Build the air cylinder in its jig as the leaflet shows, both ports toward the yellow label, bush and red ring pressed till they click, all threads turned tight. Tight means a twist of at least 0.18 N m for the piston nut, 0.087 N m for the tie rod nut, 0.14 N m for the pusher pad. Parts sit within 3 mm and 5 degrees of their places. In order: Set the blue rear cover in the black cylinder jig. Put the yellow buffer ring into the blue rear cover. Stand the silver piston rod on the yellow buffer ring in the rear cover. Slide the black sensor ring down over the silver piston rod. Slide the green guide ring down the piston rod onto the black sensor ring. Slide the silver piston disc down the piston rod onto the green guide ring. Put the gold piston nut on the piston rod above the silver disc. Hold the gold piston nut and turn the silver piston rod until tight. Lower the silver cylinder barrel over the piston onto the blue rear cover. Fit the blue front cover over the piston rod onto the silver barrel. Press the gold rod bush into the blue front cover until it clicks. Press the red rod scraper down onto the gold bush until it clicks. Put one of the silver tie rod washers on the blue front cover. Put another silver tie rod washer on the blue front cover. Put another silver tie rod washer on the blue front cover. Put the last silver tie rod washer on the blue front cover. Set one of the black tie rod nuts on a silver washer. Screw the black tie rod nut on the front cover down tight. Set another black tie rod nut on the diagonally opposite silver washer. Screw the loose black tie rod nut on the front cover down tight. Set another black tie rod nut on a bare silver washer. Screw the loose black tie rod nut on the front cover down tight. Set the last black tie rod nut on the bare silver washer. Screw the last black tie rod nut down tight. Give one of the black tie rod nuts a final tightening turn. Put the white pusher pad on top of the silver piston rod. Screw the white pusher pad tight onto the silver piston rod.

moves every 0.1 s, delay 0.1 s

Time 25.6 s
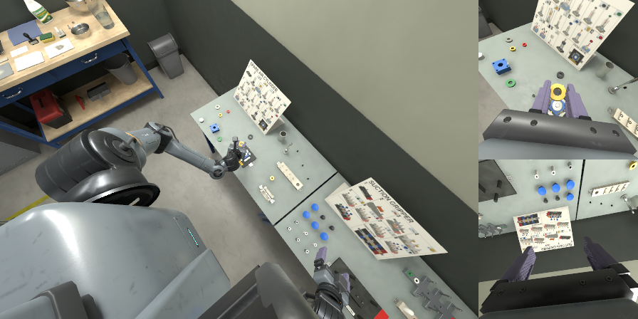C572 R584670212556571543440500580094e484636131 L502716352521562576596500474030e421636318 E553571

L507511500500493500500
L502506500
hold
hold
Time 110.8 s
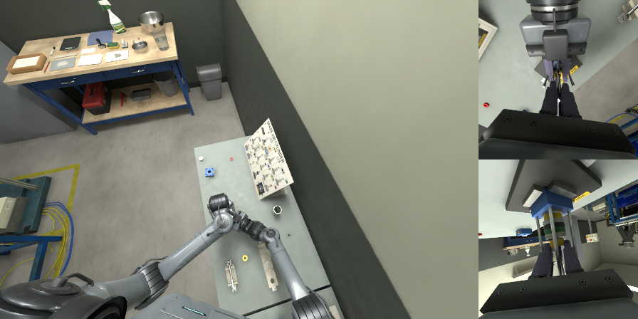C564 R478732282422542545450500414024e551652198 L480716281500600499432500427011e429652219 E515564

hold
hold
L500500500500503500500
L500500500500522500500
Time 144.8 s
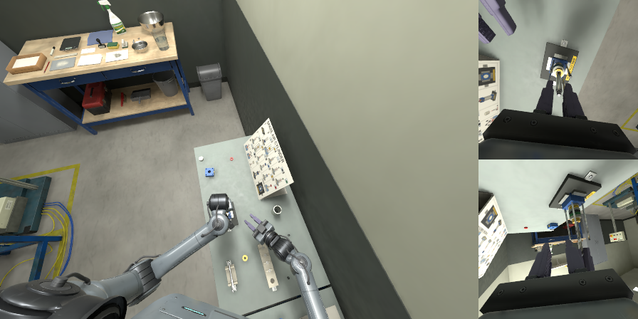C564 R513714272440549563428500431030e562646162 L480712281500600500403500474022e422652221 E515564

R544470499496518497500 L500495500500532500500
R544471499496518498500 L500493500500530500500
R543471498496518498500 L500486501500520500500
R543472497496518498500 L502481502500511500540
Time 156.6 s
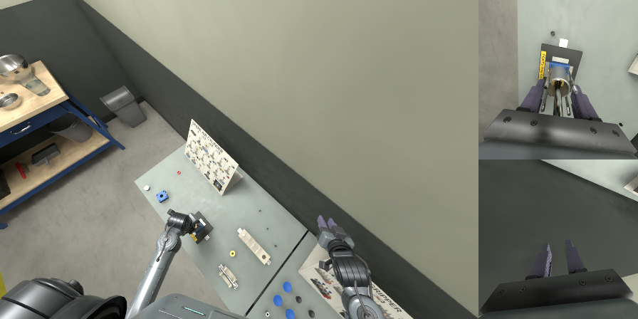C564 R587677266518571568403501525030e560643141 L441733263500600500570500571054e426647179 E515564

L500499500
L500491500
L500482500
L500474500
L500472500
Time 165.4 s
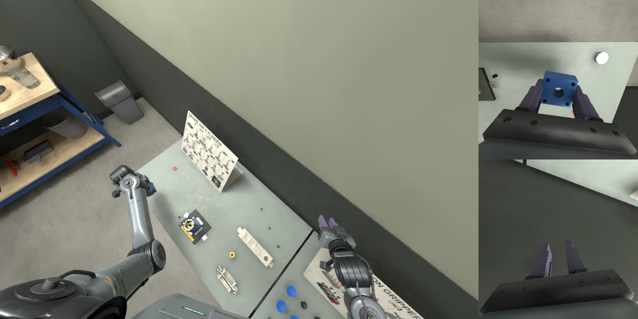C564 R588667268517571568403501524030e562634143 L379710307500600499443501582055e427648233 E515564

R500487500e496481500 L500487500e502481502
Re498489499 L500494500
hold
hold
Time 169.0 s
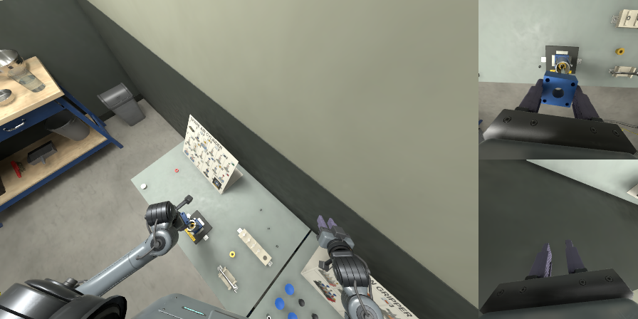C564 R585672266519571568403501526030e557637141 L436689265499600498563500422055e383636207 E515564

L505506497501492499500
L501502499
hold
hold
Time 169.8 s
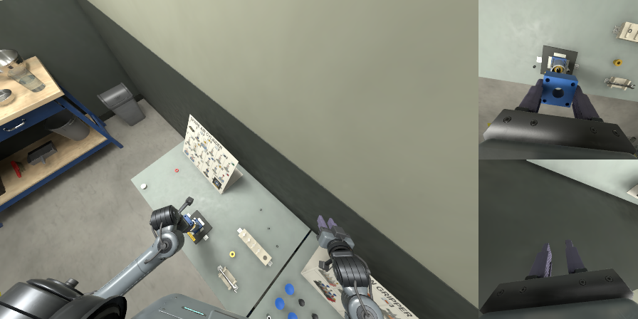C564 R585671266519571568403501526030e557637141 L438696264500600499571499429055e392639199 E515564

L500522500
L500516500
L499511500
L500507501
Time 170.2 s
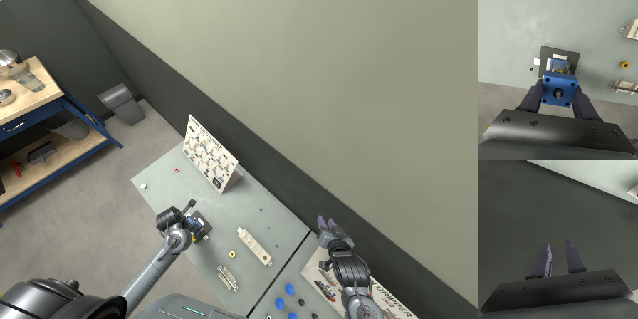C564 R585672266519571568403501526030e557637141 L438705264500600499571499429055e407643191 E515564

L500503500
hold
hold
hold
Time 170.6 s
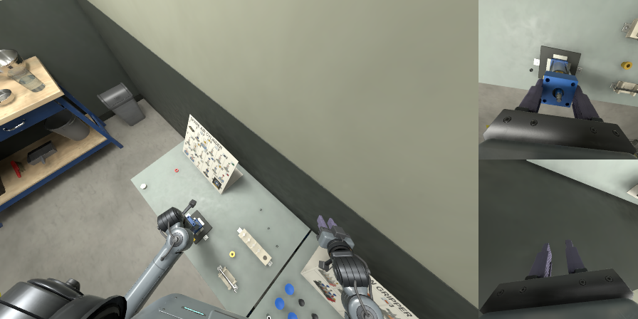C564 R585672266519571568403501526030e557637141 L438706264500600500570500429055e411643189 E515564

L500506501
L500513501
L501515500
L499514500
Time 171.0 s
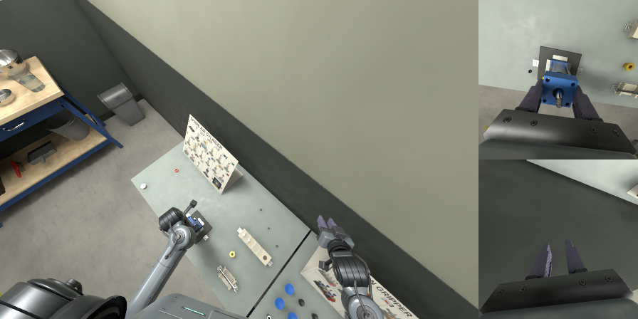C564 R585672266519571568403501526030e557637141 L438710264500600499571499429055e418644187 E515564

L499511500
L500508500
hold
hold
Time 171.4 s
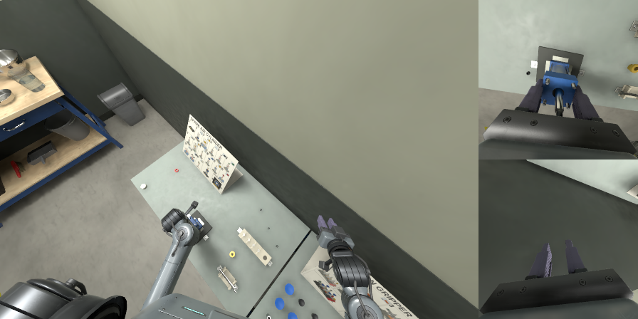C564 R585672266519571568403501526030e557637141 L438715264500600499570499429055e433644185 E515564

hold
L500500500500500500511
hold
L500500500
hold
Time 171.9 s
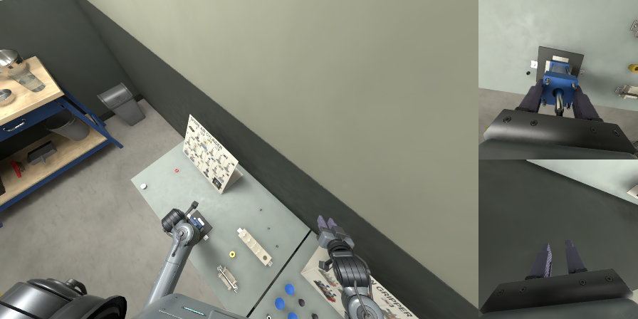C564 R585672266519571568403501526030e557637141 L438715264500600500570500429060e433644184 E515564

hold
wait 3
R500498500 L500498500e501497499
R500492500e500492500 L500492500e502491499
R500484500e500484500 L500484500e501484500
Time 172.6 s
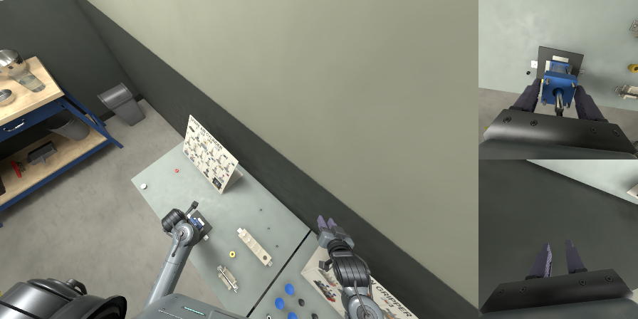C564 R585671266519571568403501526030e557637141 L438714264500600500571500429066e433644184 E515564

R500477500e501480500 L500477500e494480501
R500473500e503479501 L500473500e485480503
R500476500e502480501 L500476500e490480502
R500479500e500480500 L500479501e498480501
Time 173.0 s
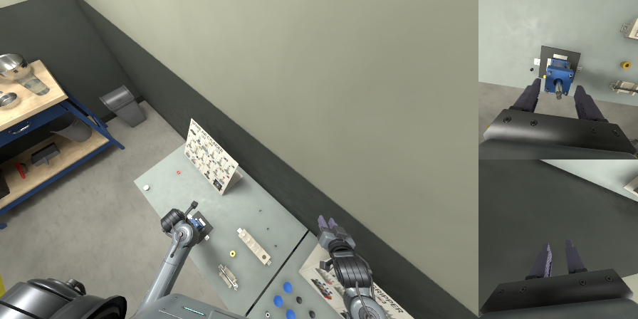C564 R587674266518571568403501525030e561642141 L440718263500600500571500429066e432650183 E515564

R500480500e500480500 L501480500e500480500
R500482500e499480500 L500482500e505480499
R500488500e497481500 L500488500e519479497
R500495500 L500495500e516488498
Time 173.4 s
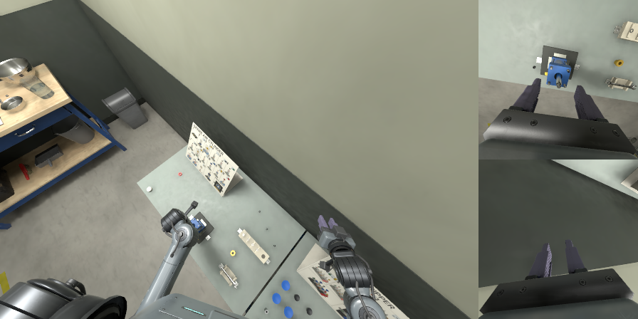C564 R585670265519571568403501526030e558637140 L438713264500600500570500429066e430644184 E515564

hold
hold
hold
hold
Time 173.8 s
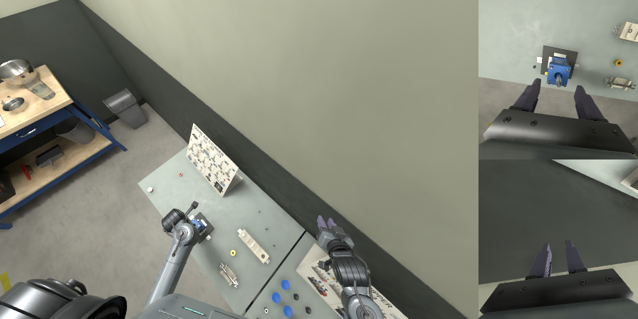C564 R585671268518571568403500525030e557637142 L438715265500600500571500429066e434643185 E515564

L503492499501504500484
L506485497501510501500
L510489492500519501500
L515495489499527500500
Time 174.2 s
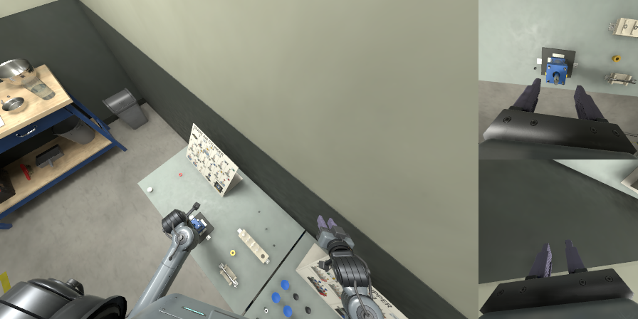C564 R585671268518571568403501525030e557637142 L439711264499600501563501422066e424643186 E515564

L520501487499531499500
L518505488500532499500
L519507488500533499500
L520509488500533500500
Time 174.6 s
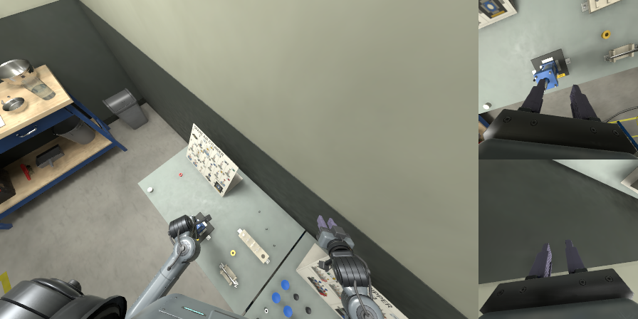C564 R585671268518571568403501525030e557637142 L447712259500600500520500402050e417641183 E515564

L519511489500532500500
L519512488500532499500
L519512487500532499500
L519513488500532500500
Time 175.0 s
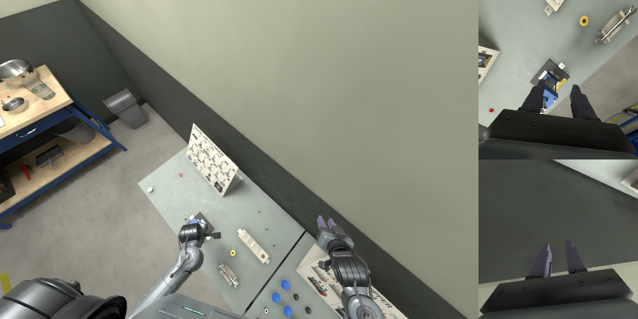C564 R585671268518571568403501525030e557637142 L456717253500600500470500404050e415640182 E515564

L518514489500532500500
L519515488500532499500
L519515487500532499500
L519516488500532500500e489504515
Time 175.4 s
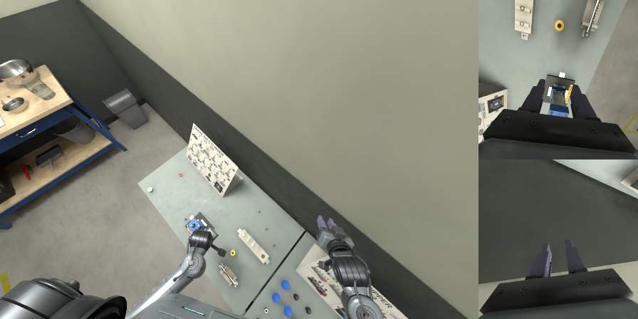C564 R585671268518571568403501525030e557637142 L464724248500600500428500430050e410640184 E515564

L519517489500532500500e490505517
L519517488500532499500
L519518487500532499500
L519519488500532500500
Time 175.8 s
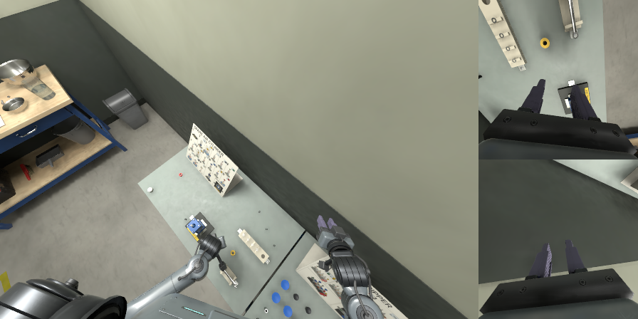C564 R585671268518571568403501525030e557637142 L472731243500600500404500473050e406642192 E515564

L519519489499533500500
L519520488499533499500
L519521487500532499500
L518523488500532500500
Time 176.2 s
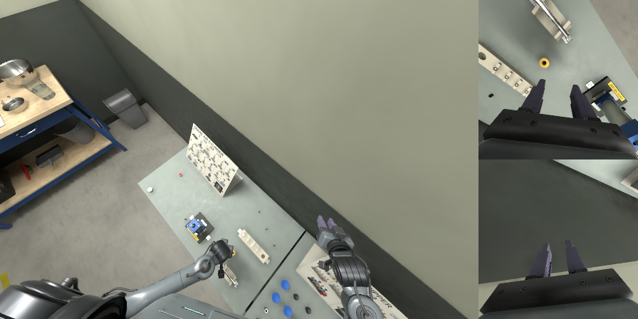C564 R585671268518571568403501525030e557637142 L481740237500600500403500523050e407646201 E515564

L518525489500531500500
L518526489499529500500
L512524491499522500500
L508520495500514499500
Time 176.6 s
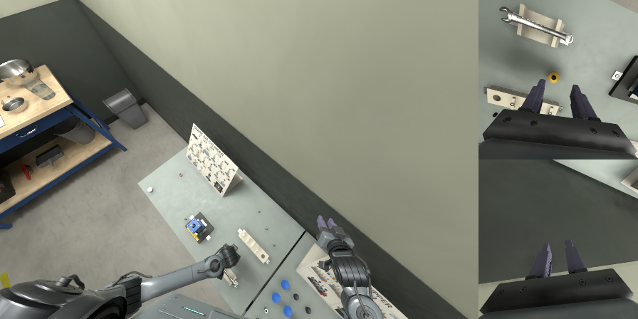C564 R585671268518571568403501525030e557637142 L489752232500600500423500564050e413649211 E515564

L503511497500506499500
L501503499
L500500500500500500500
hold
hold
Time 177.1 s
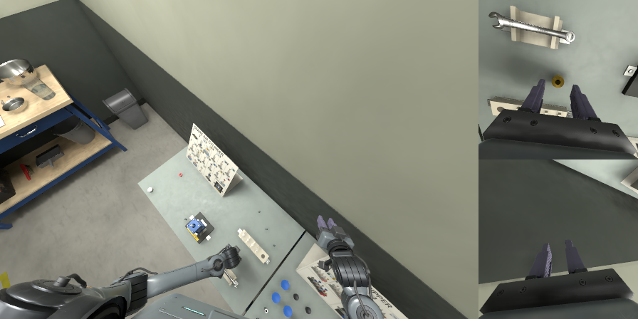C564 R585671268518571568403501525030e557637142 L490756231500600500429500570050e417650213 E515564

L500508500
L501516500
L501518500
L500515500
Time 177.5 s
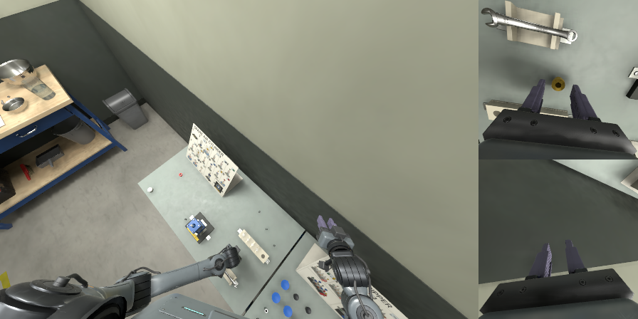C564 R585671268518571568403501525030e557637142 L490760231500600500429500570050e419651214 E515564

L499508500
L500502500
L500500500
L500500500500500500467
hold
L500500500
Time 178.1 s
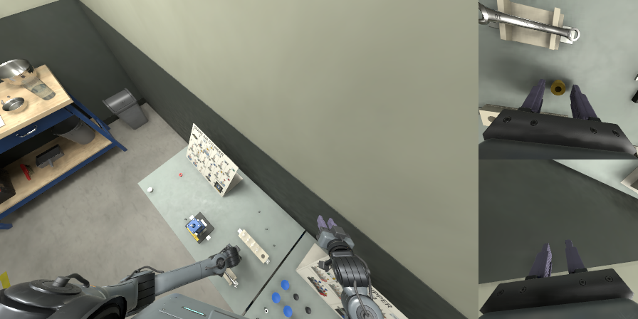C564 R585671268518571568403501525030e557637142 L490764231500600500429500570050e422651214 E515564

hold
hold
hold
hold
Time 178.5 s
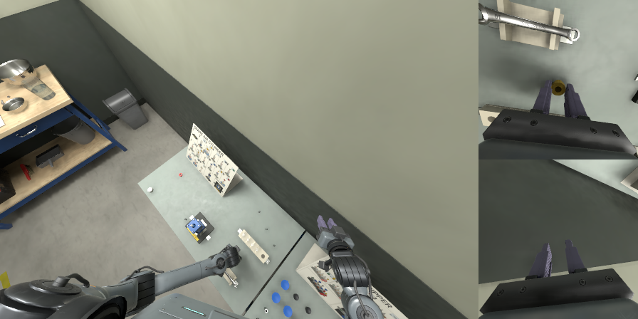C564 R585671268518571568403501525030e557637142 L490764231500600500429500570027e422651214 E515564

hold
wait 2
L500490500
L498478501500498500500
L492465504500494500500
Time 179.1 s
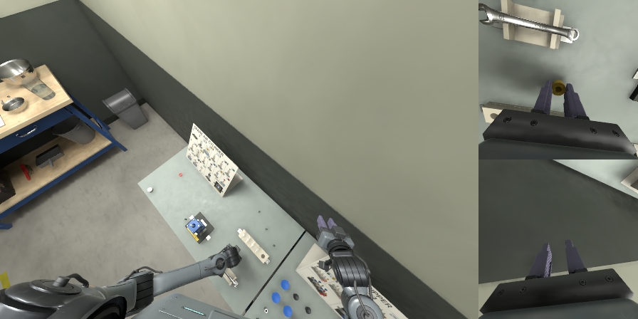C564 R585671268518571568403501525030e557637142 L490760231500600500428500570026e421651214 E515564

L487456508500489500500
L480454513500483500500
L475455517500478501500
L470458519500475501500
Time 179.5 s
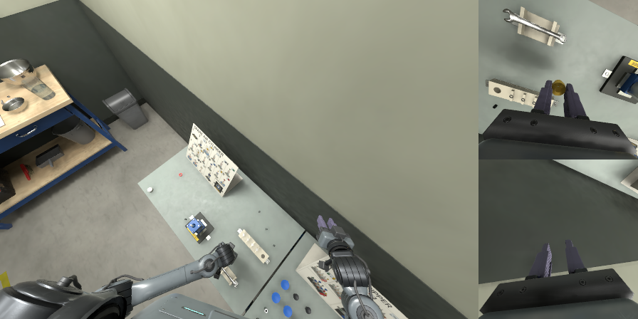C564 R585671268518571568403501525030e558637142 L483742236501600500416501554026e408648209 E515564

L468461521500472500500
L466463523500470500500
L464465524500469501500
L463468525500467501500
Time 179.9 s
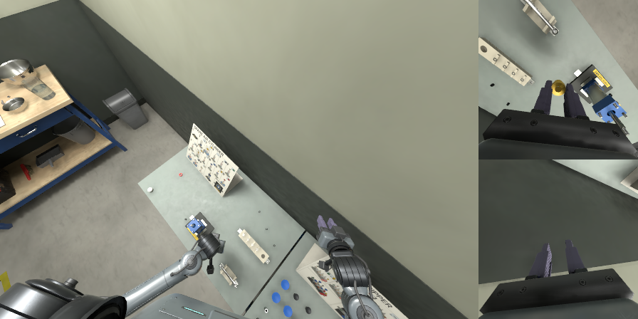C564 R585671268518571568403500525030e558637142 L469724245501600500401501514026e400642196 E515564

L461471526500466501500
L461475526500466501500
L460478526501466501500
L461483525501467501500
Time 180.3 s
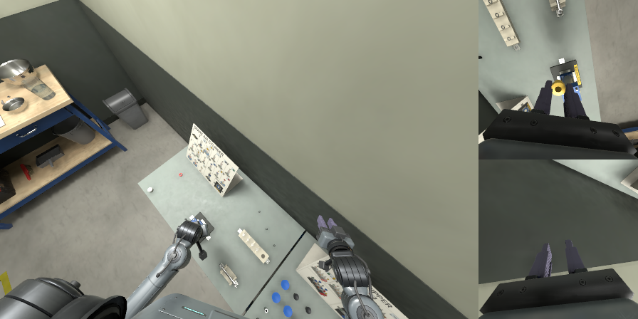C564 R585671268518571568403501525030e558637142 L452712256501600500407501464026e406637182 E515564

L464490522500469501500
L474501516500477500500
L484508510500486500500
L493507504
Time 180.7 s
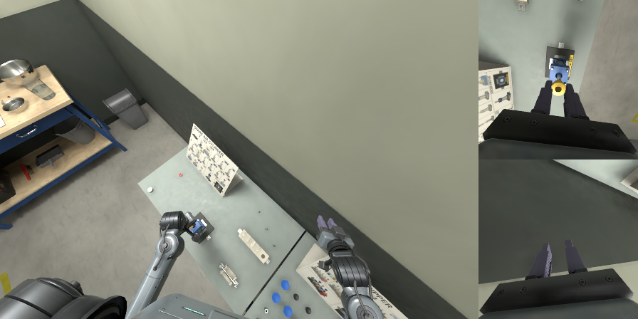C564 R585671268518571568403501525030e557637142 L439709264501600500427501431026e422639177 E515564

L497503502500498501500
R500500500 L499501500
hold
L500501500
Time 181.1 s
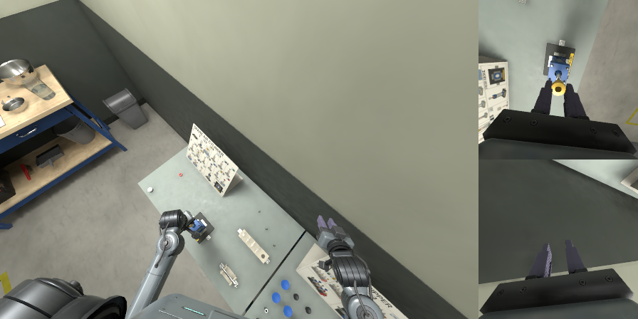C564 R585671268518571568403501525030e557637142 L438710265500600500430500429026e423639178 E515564

L500508500
L500517500
L500525500
L500529500
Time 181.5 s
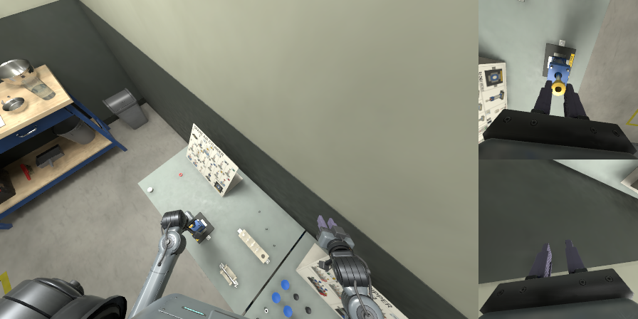C564 R585671268518571568403501525030e558637142 L438716265500600500430500429026e427640178 E515564

L500527500
L500522500
L500516500
L500512500e502501502
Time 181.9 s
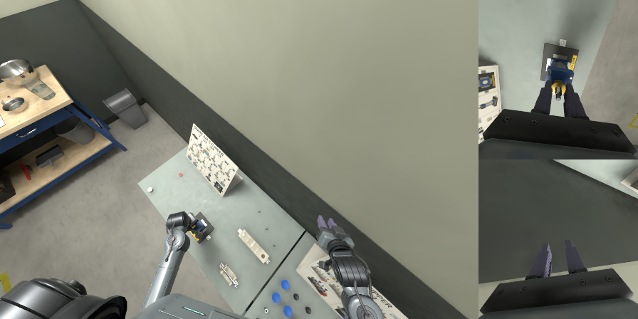C564 R585671268518571568403501525030e557637142 L438727265500600500430500429026e434641181 E515564

L499509500e499501501
L499506500e499501501
L500505500e498501501
L500507500500500500490e497501502
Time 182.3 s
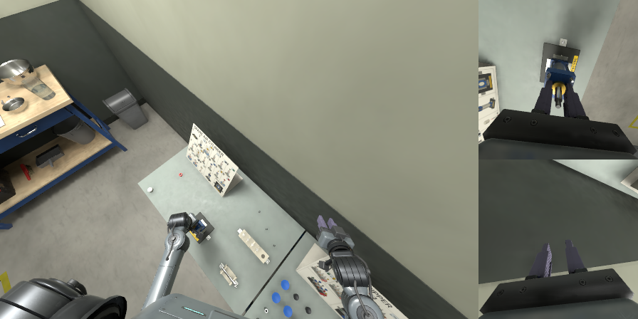C564 R585671268518571568403501525030e558637142 L438730265500600500430500429025e435642181 E515564

L500509499
L500511499
L500511499
L500510499
